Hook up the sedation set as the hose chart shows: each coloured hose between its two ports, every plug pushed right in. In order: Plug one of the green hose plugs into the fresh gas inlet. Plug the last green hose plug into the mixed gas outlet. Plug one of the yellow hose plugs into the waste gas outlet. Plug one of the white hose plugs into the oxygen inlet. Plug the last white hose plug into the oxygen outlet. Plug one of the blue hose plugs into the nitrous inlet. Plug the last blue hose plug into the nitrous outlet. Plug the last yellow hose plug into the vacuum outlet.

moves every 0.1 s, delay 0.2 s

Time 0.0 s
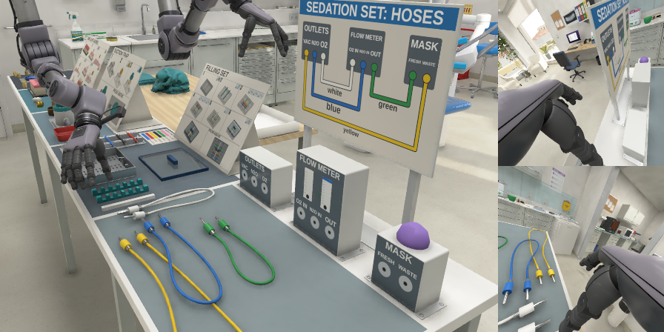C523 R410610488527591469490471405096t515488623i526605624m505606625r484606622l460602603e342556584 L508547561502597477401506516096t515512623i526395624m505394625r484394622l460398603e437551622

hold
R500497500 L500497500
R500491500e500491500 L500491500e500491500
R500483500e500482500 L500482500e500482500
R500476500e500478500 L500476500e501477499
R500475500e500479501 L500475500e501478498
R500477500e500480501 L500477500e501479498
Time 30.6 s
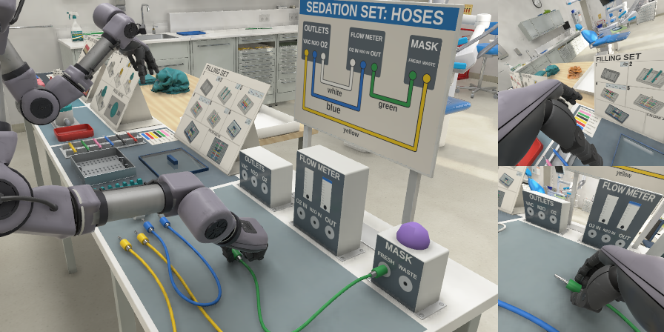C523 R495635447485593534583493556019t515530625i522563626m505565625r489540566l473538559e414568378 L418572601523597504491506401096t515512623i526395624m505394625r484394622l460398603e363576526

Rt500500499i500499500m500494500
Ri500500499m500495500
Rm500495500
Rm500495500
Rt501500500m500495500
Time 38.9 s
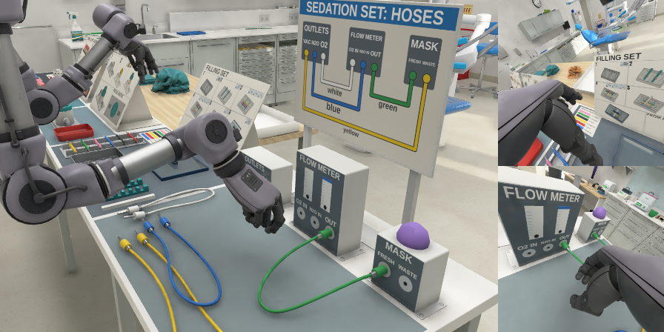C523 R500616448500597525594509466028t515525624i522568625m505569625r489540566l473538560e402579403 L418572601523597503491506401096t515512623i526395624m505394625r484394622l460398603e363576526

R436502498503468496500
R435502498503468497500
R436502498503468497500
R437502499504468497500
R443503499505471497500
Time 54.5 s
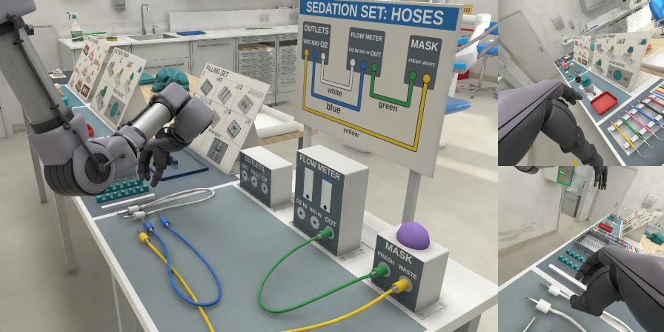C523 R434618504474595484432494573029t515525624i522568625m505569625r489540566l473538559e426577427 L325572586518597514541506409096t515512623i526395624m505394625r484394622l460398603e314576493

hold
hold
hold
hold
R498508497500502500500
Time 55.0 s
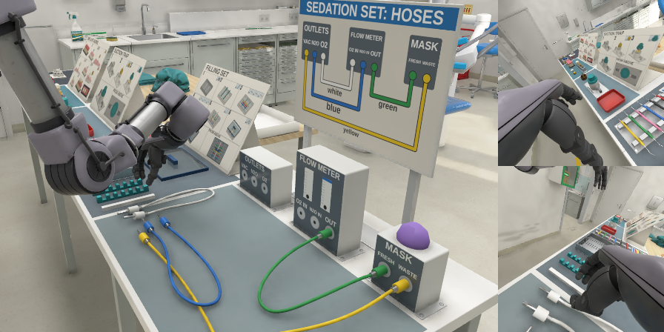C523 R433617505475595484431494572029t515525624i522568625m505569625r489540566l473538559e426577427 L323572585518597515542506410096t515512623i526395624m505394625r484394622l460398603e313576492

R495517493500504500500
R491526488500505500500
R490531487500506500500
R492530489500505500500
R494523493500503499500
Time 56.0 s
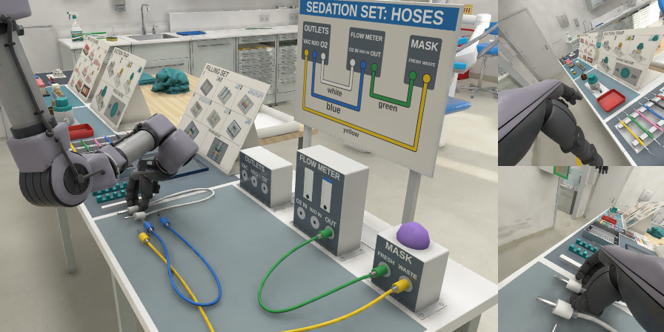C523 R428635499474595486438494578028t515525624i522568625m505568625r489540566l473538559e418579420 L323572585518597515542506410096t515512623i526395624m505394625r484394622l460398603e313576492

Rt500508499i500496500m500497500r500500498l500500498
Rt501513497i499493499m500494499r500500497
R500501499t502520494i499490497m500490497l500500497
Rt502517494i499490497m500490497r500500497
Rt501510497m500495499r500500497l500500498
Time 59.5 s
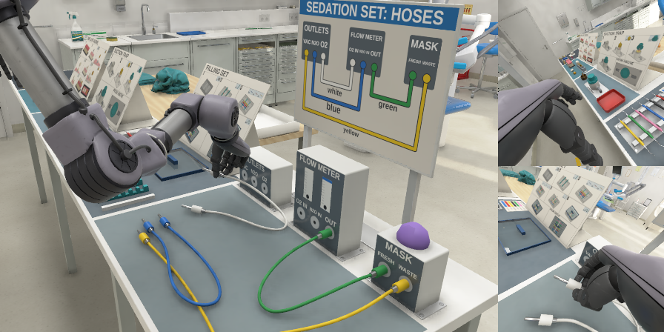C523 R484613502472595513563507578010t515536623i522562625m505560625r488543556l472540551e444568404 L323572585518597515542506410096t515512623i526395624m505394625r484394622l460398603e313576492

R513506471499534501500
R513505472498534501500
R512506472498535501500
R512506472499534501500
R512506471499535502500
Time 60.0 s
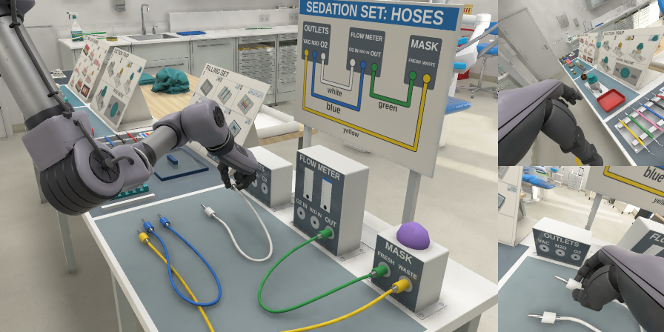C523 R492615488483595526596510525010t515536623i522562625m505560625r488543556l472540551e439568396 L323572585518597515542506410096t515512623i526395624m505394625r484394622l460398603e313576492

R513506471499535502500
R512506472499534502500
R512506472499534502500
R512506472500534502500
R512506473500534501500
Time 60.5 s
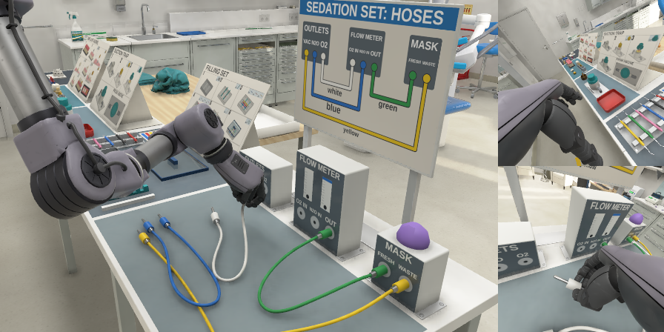C523 R499618474498594533592514463010t515536623i522562625m505560625r488543556l472540551e437568395 L323572585518597515542506410096t515512623i526395624m505394625r484394622l460398603e313576492

R512507475500533501500
R514508483500529502500
R516510491500523502500
R514509498500516501500
R509508502499508500500
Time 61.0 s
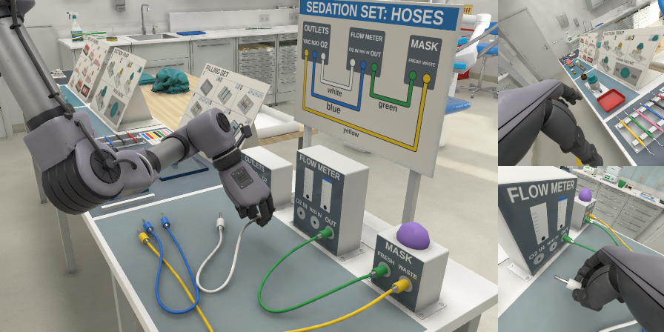C523 R508622463514594531558518420010t515536623i522562625m505560625r488543556l472540551e440568401 L323572585518597515542506410096t515512623i526395624m505394625r484394622l460398603e313576492

R505505502499503500500t503516494i499489496m500494497
Rt503513496i499491497m500495498
hold
hold
R505500504
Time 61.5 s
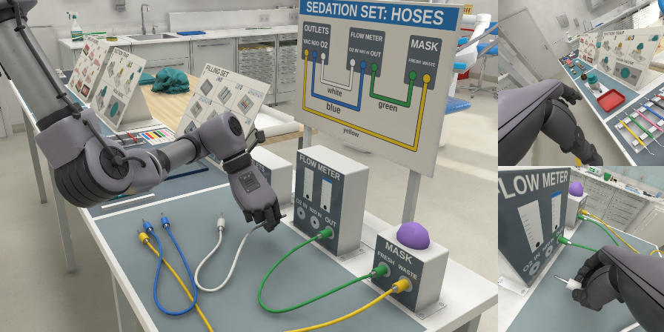C523 R511624464516594529552517416011t516535624i522562625m505560625r488543556l472540551e441569405 L323572585518597515542506410096t515512623i526395624m505394625r484394622l460398603e313576492

R510500507
R517501511500499500500
R520501512
R517501511t502515494
R513500508t503517493i499489496m500494497
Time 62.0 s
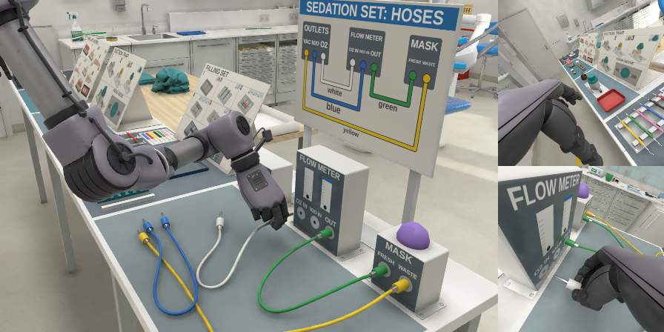C523 R517624468515594529552517417011t516535624i522562625m505560625r488543556l472540551e443569412 L323572585517597515542506410096t515512623i526395624m505394625r484394622l460398603e313576492

R509500505t502515495i499490497m500495498
R506499503
R505498504t504517494i499490497m500493497
Rt505519492i499489496m500492496
R504497504501499499500t506520492i499488496m500491496
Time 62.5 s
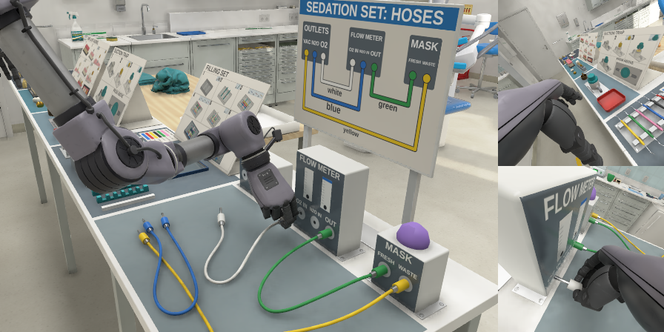C523 R520625470515595529552517416011t514535623i522562625m505560625r488543556l472540551e445569417 L323572584517597514542506410096t515512623i526395624m505394625r484394622l460398603e313576492

hold
hold
R501497502
R497497499
R492498496
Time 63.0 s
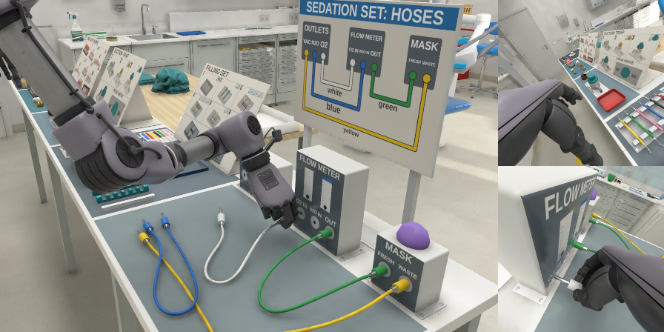C523 R520625470515595529553517417010t514536623i522562625m505560625r488543556l472540551e445569416 L322572585517597515542506410096t515512623i526395624m505394625r484394622l460398603e313576492

R487500492
R487501491t503514495i499491497m500496498
R491500494
R496499498
hold
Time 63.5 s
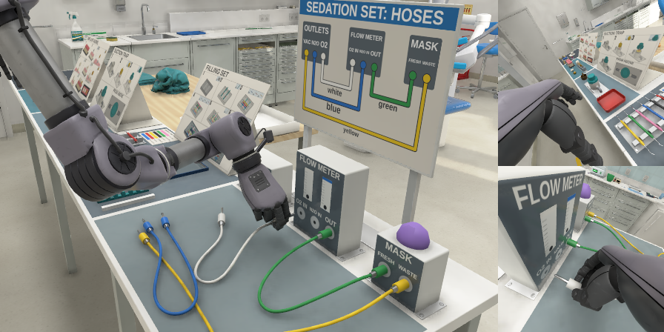C523 R515624467516594530553517417011t516536623i522562625m505560625r488543556l472540551e442569410 L323572585518597515542506410096t515512623i526395624m505394625r484394622l460398603e313576492

hold
hold
R504500502499499502500
R508500504498498504500
R511499506498498504500
R512500507499499503500
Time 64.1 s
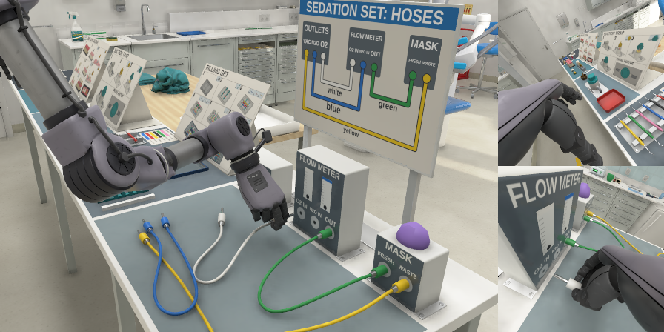C523 R516625467513595529553518417011t516536623i522562625m505560625r488543556l472540551e444569412 L323572585517597515542506410096t515512623i526395624m505394625r484394622l460398603e313576492

R510500506499499502500
R508500505
R506500504
R504500502
R502500501
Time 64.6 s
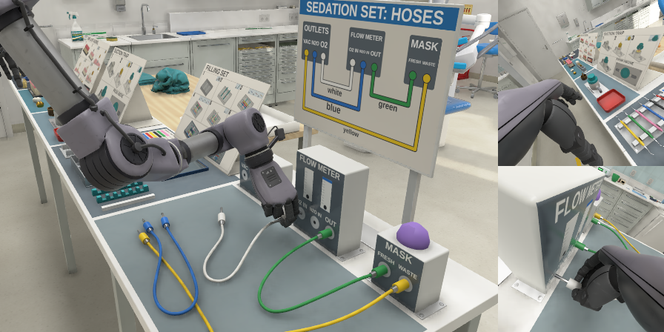C523 R521625470509596527554518418011t516536623i522562625m505560625r488543556l472540551e446568418 L323572585518597515542506410096t515512623i526395624m505394625r484394622l460398603e313576492

Rt501514495
hold
hold
R503499503t503519492i499487496m500493497
R507498506501500499500t503521492m500492497
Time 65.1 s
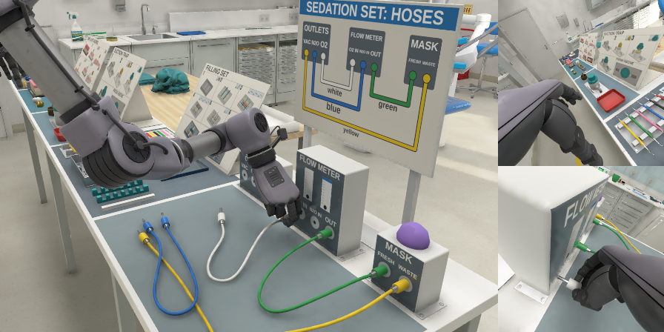C523 R522625470509596527554518418011t515536623i522562625m505560625r488543556l472540551e447568419 L323572585518597515542506410096t515512623i526395624m505394625r484394622l460398603e313576492

R509497507i499486495
R510495508t504524490i499484495m500490496
R511494510501501499500t505527488i499483494m500488495
R509495510501501498500t505530486i498481493m500487494
R510494511
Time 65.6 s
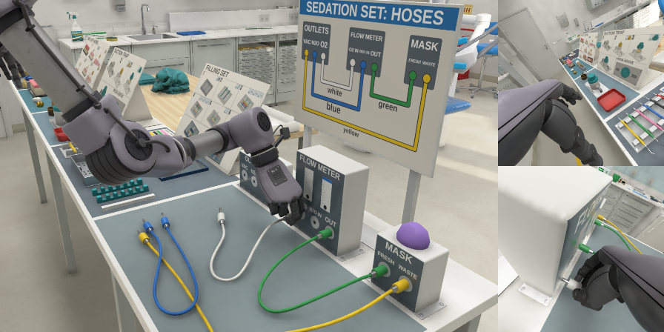C523 R524624472509596527554518418010t514536623i522562626m505560625r488543556l472540551e448567423 L323572585517597515542506410096t515512623i526395624m505394625r484394622l460398603e313576492

R512494511502500498500
R514494512t505528486m500486493
R513496511
R510495509
hold
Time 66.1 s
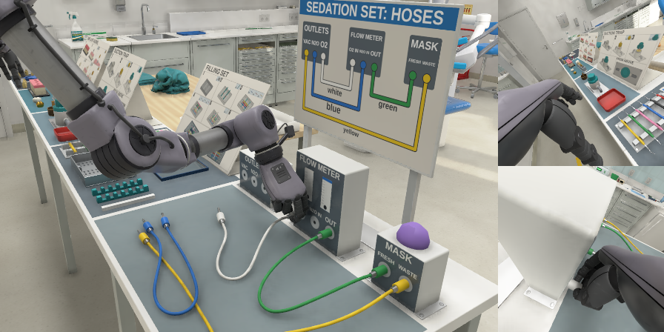C523 R526624474510596527552518417009t514537623i522562626m505560625r488543556l472540551e449566426 L322572584517597514542506410096t515512623i526395624m505394625r484394622l460398603e313576492

hold
R507496507t503515495i499490497m500492497
R505497505501498499500t501500500i500499500m500499500
R504498503t500499500i500501500m500501500
R502499502
R500500500501499500500t500500499i500501500m500501500
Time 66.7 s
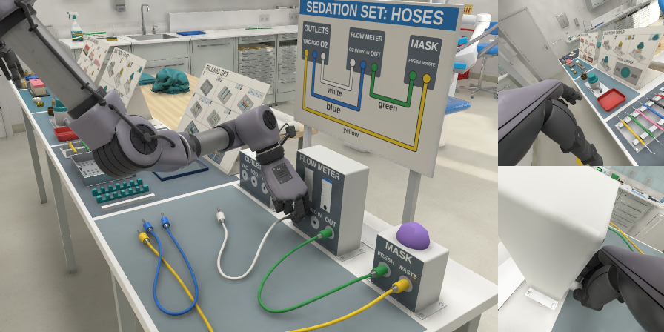C523 R527624474509596527553518417011t514535624i522563626m505560625r488543556l472540551e449566426 L322572584517597514542506410096t515512623i526395624m505394625r484394622l460398603e313576492

R499501498500499500500m500501500
R497497497499498500500t500495500i500504499m500505500r500500501
R495491497499497500500t501491501i501506499m500509500r500498505l500499504
R491484496499494499500t501491501i500504499m500507500r500497506l501497505
R486481496499489498500t501495501m500503501r500498507l501498506
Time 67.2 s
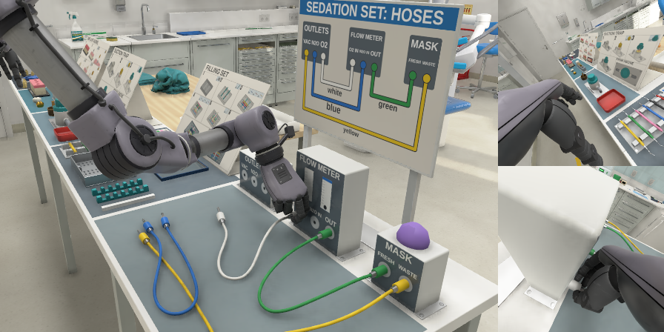C523 R525623473509596527555518418018t514532623i522566626m505564625r488543556l472540551e449567422 L323572585518597515542506410096t515512623i526395624m505394625r484394622l460398603e313576492

R478485498499482497500i500499500r500499505l500499504
R472491501498477496500m500499500r500500504l500500503
R468498504498473496500l500500502
R466501505498471495500
R465502505499470494500
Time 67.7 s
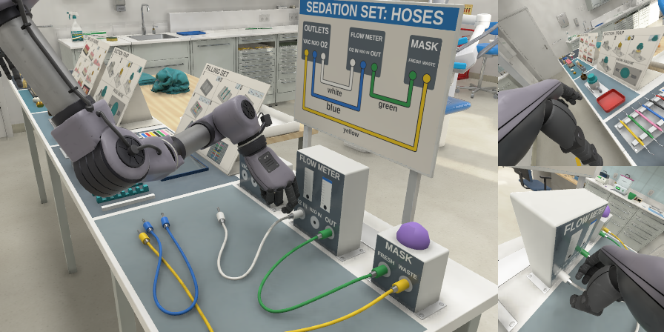C523 R515616472506596526578512438028t515525624i522568625m505569625r489540565l473538558e443568406 L323572585518597514542506410096t515512623i526395624m505394625r484394622l460398603e313576492

R465502505500470494500
R465502505501470494500
R466502504501470494500
R469504505502472495500
R474506506502476496500
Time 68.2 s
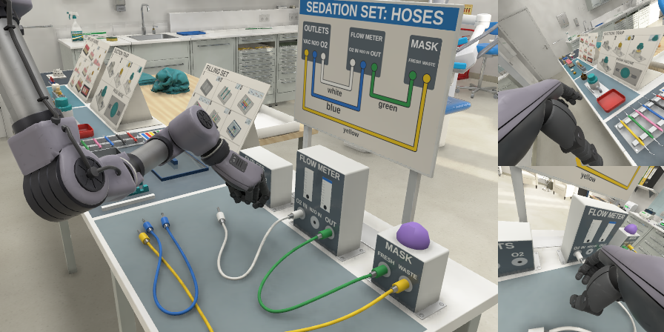C523 R496617475503596527599500489028t515525624i522568625m505568625r489540566l473538559e431568389 L323572585518597514542506410096t515512623i526395624m505394625r484394622l460398603e313576492

R483507506502482497500
R491507505502490499500
R497504503501495500500
hold
hold
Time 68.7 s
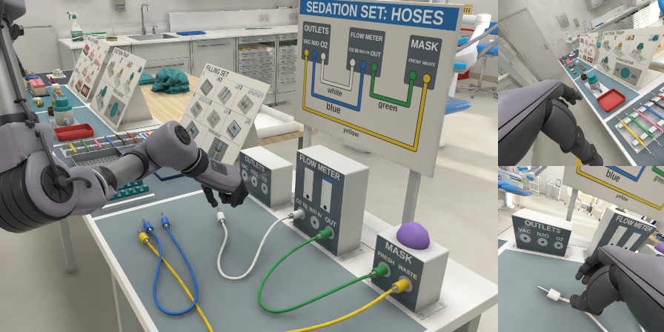C523 R485620478499596529597494522028t515525624i522568625m505568625r489540566l473538559e426568384 L323572585518597515542506410096t515512623i526395624m505394625r484394622l460398603e313576492

hold
hold
R499507503502500500500
R498515508503498500500
R497523512504497501500
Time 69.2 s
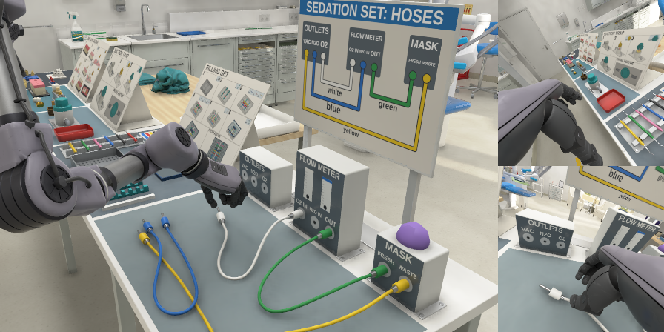C523 R485621478499595530597494523028t515525624i522568625m505568625r489540566l473538559e426568384 L323572585518597515542506410096t515512623i526395624m505394625r484394622l460398603e313576492

R497527514505497501500
R497526512504498501500
R498519508502499500500
R499513504
R500508502501500500500
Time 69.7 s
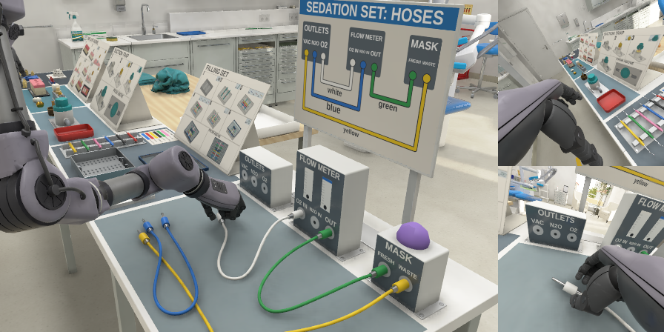C523 R484633484496593536596494527028t515525624i522568625m505568625r489540566l473538559e420573392 L323572585517597515542506410096t515512623i526395624m505394625r484394622l460398603e313576492

R499505501
hold
Rm500501501
hold
Rt500501500i500499500m500500501
Rt500504500i500496500m500496501
hold
Rt500504500i500496500m500496500
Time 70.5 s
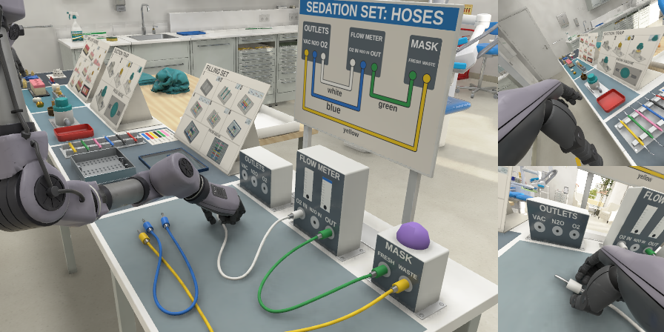C523 R484635485496593537596493527026t515526624i522567625m505567625r489540566l473538559e419574393 L323572585518597515542506410096t515512623i526395624m505394625r484394622l460398603e313576492

Rt500504500i500496500m500495500
Rt500504500i500496500
Rt500504500i500496500m500496500
Rt500499500i500499500m500496500
Ri500501500m500496501
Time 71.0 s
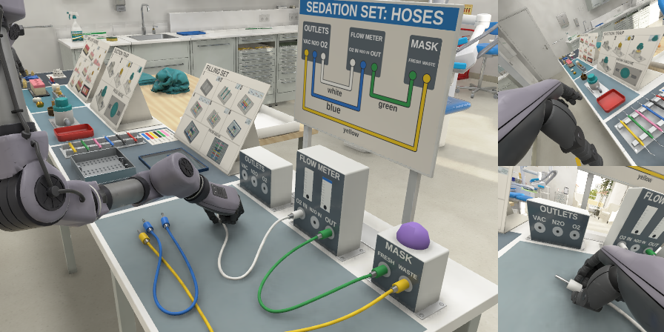C523 R484635485496593537596493527015t515532624i522562626m505562625r489540566l473538559e419574393 L323572585518597515542506410096t515512623i526395624m505394625r484394622l460398603e313576492

Rm500496501
Rm500496501
Rm500495500
Rt500501500i500499500m500499500
Rt501510498i500495499m500496498r500500499
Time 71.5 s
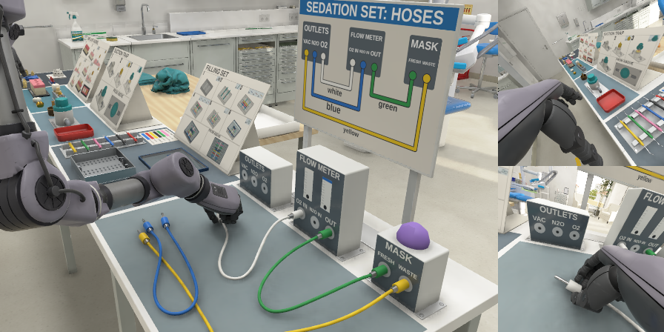C523 R484635485496593537596493527016t515530624i522563626m505558626r489540566l473538559e419574393 L323572585518597515542506410096t515512623i526395624m505394625r484394622l460398603e313576492

Rt502519494i499491497m500493496r500500497l500500498
Rt502523492i499489496m500489495
Rr500500497l500500497
Ri499489496m500489495r500500497
Rl500500498
Rr500500497l500500498
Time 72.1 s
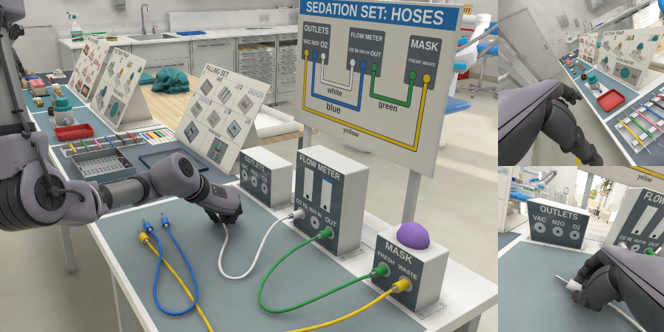C523 R484635485496593537596493527011t515533624i522560625m505557625r489540562l473538557e419574393 L323572585518597515542506410096t515512623i526395624m505394625r484394622l460398603e313576492

hold
R499502498r500501497l500501498
R499497497
R500491497499502501500l500501498
R501480497499504500500t502517494i499491497m500491496r500501499l500501498
R501472497499506500500t501514496i499493498m500492497
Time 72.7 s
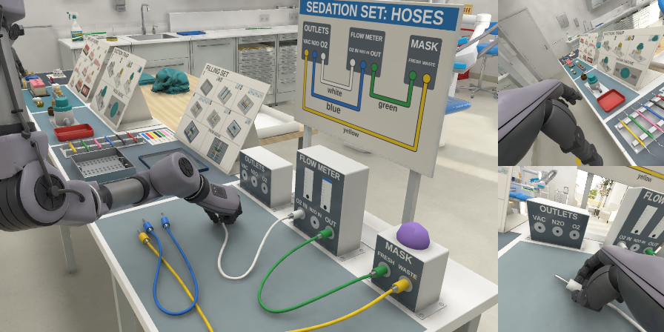C523 R483634484496593537596494527010t515533624i522560625m505557625r488541557l473538553e420573392 L323572585518597515542506410096t515512623i526395624m505394625r484394622l460398603e313576492

R501474498498511500500r500501499l500501499
R501480502497517501500t501516494i499492497m500491496r500501499l500501499
R501488508496523501500t502519493i499491497m500490495
R501495511495528501500t502521492i499490496m500489495
R500498512495531502500
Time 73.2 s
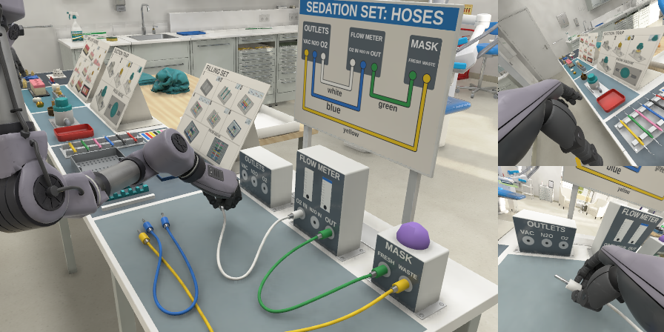C523 R484622484503594534600495506011t515533624i522560625m505557625r488542556l472540551e417575396 L323572585518597515542506410096t515512623i526395624m505394625r484394622l460398603e313576492

R500498512495531503500
R501498512495531503500
R502498513496531503500
R502498513496531504500
R503499513497529505500
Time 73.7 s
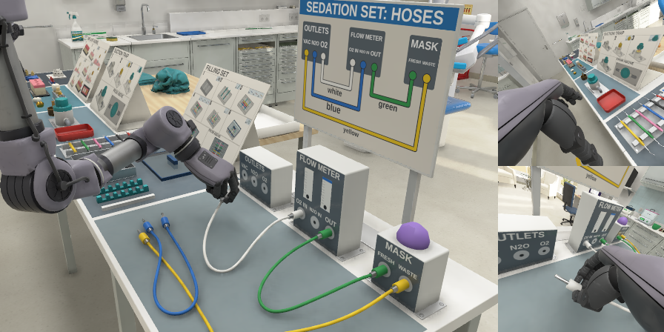C523 R485621489514597521588498452010t514533624i522560625m505557625r488543556l472540551e412580425 L323572585517597515542506410096t515512623i526395624m505394625r484394622l460398603e313576492

R507503513497526504500
R510506513498521503500
R511506510499513502500
R509506507499507502500t503517494i499492497m500490495
R505504503499503501500t503515495i499493498m500491495
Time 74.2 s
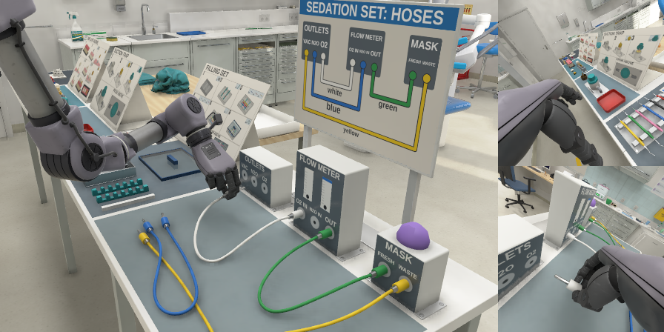C523 R489622496515598511557500418010t514533624i522560625m505557626r488543556l472540551e420575446 L323572585517597515542506410096t515512623i526395624m505394625r484394622l460398603e313576492

Rt502514496m500492496
hold
hold
hold
R505501503
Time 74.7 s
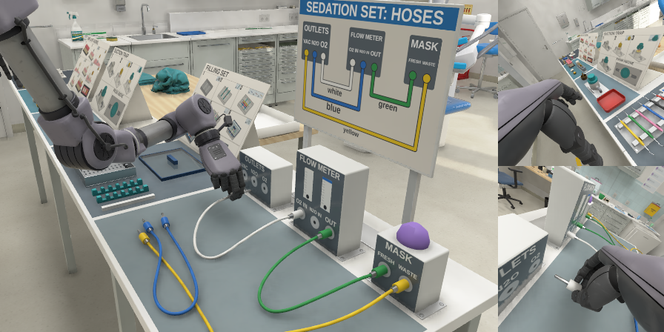C523 R490624497514599509553500415011t515533624i522560625m505557625r488543556l472540551e422574448 L323572585518597515542506410096t515512623i526395624m505394625r484394622l460398603e313576492

R511501506499500501500
R518501511499500502500
R520501513499500503500t502516495m500492496
R518501511
R514500508499500501500t503518493i499492497m500490495
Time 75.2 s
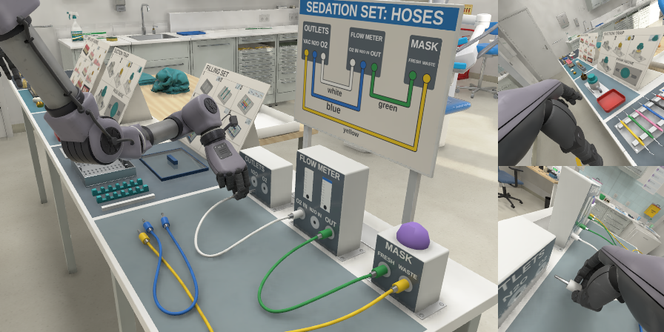C523 R496624500512599508553500415011t515533624i522560625m505557625r488543556l472540551e427570455 L323572585518597515542506410096t515512623i526395624m505394625r484394622l460398603e313576492

R508500505t503520493i499491497m500489495
R505500503t502518494i499492497m500490495
R502500501t502514495i499493497m500492496
hold
Ri500493498
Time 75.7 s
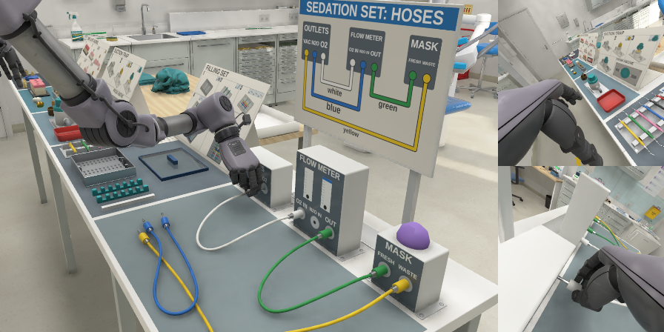C523 R501624503510599507553500415010t515533624i522560625m505557625r488543556l472540551e431566459 L323572585518597515542506410096t515512623i526395624m505394625r484394622l460398603e313576492

hold
R501500501t502518495i499492498m500491496
R504499503t503521492i499490496m500489494
R508497505t503522492
R510496507501500499500t503525491i499488496m500486494
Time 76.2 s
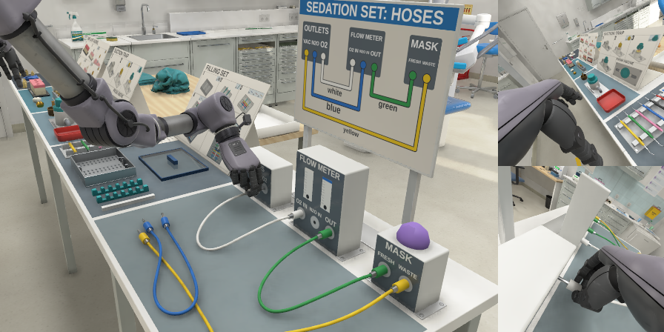C523 R502625504510599506553500415011t515533624i522560625m505557625r488543556l472540551e431566460 L323572585518597515542506410096t515512623i526395624m505394625r484394622l460398603e313576492

R511495509t504528489i499486495m500485493
R509495509502501499500t505531486i499485494m500483491
R510494510502501498500t506531485i499484493m500482490
R512494511502501498500t506531486
R513493512i499484494m500483491
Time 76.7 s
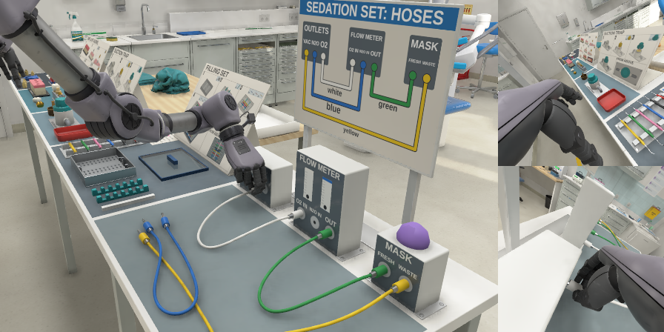C523 R504624505510599507552500415009t513534624i522560625m505557626r488543556l472540551e433563464 L322572584517597514542506410096t515512623i526395624m505394625r484394622l460398603e313576492

R513494511502500498500
R512496510
hold
hold
hold
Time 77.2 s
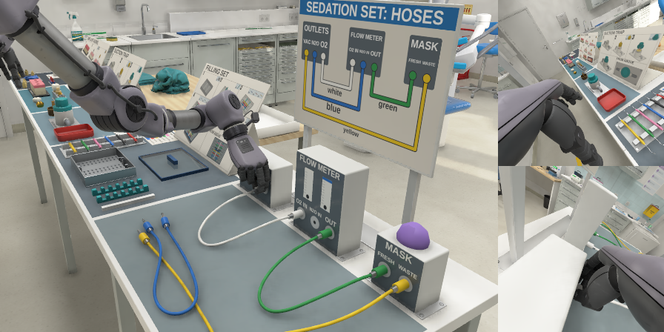C523 R506624507511599506551500414009t513535624i522560625m505558626r488543556l472540551e435560467 L322572584517597514542506410096t515512623i526395624m505394625r484394622l460398603e313576492

R509495507t503516494i499492497m500491496
R507497506501498499500t501500500i500499500m500499500
R505498504t500499500i500501500m500501500
R503499503
R502500501501499500500t500500499i500501500m500501500
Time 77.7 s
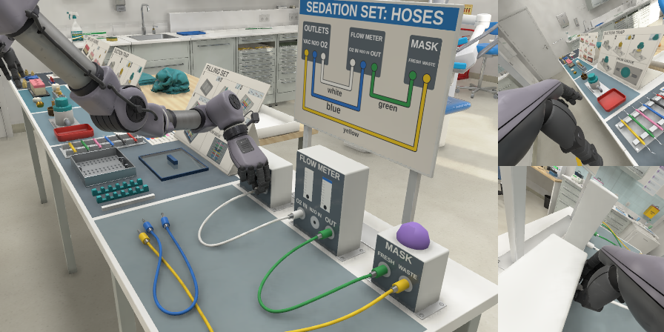C523 R506624507511599506552500415012t513533624i522561625m505559626r488543556l472540551e435561466 L322572584517597514542506410096t515512623i526395624m505394625r484394622l460398603e313576492

R500500499500498500500t500499500m500501500
R498495498500498500500t500496500i500505500m500505500
R495490497500496500500t501492500i501508500m500511499r500498505l500499504
R489484492500492499500m500509499r500499505l501497505
R480482486501487498500t502496501i500503500m500505500r500500506l501498506
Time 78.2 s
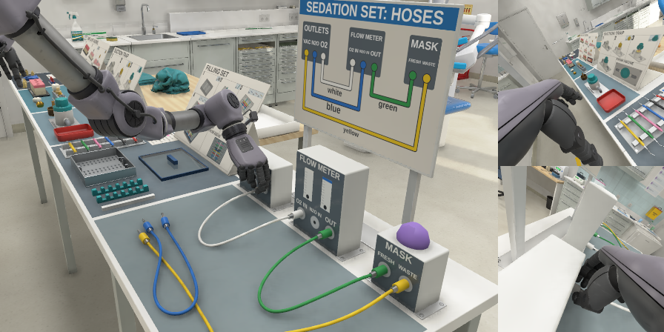C523 R505622506510599507555500417021t513529624i522566625m505564626r488542557l472540551e433564462 L323572585518597515542506410096t515512623i526395624m505394625r484394622l460398603e313576492

R470487479501479497500r500499506l500499505
R462494472502472496500i500499500m500499500
R456500467503468496500t500501500r500499503l500500502
R455502466503467496500
R455502467504466497500r500500501
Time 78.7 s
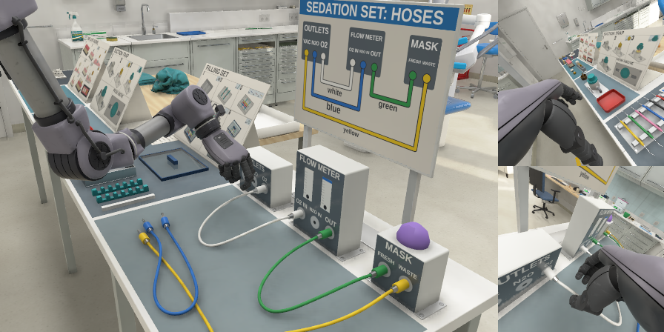C523 R489616494512598515584498446029t515525625i522569625m505569625r489540565l473538559e417579433 L323572585518597514542506410096t515512623i526395624m505394625r484394622l460398603e313576492

R455502466504465497500
R456502466505465497500
R457503467506466498500
R460504471506468500500
R465505477505471500500
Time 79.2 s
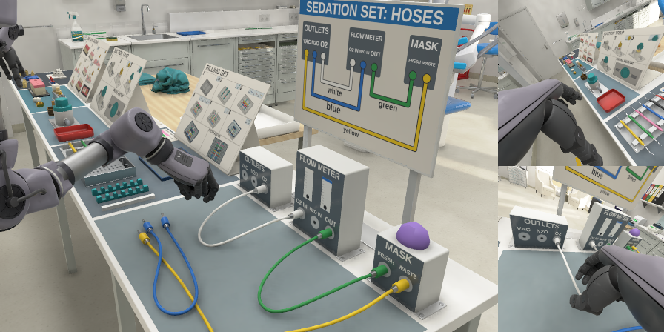C523 R465617477504596527600495505028t515525625i522568625m505568625r489540566l473538559e398575391 L323572585518597514542506410096t515512623i526395624m505394625r484394622l460398603e313576492

R476506487504480500500
R487506495503489501500
R494504499501495501500
R498502499500498500500
hold
